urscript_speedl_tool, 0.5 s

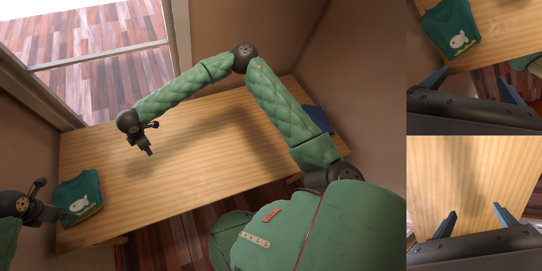R -270 775 361, 0 100 0, 62 0 -78, 83. L -523 729 65, 0 100 0, 98 0 -20, 108. Base. Camera 1001, 0 88 47, 100 0 0

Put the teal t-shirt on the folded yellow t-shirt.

speedl(in_tool([0.120, 0.076, -0.047, 0.01, 0.01, 0.00]), a=5) # right
rq_move(19) # right
speedl(in_tool([0.000, 0.000, 0.000, 0.00, 0.00, 0.00]), a=5) # left
rq_move(4) # left
set_base([0.000, 0.000, 0.000])
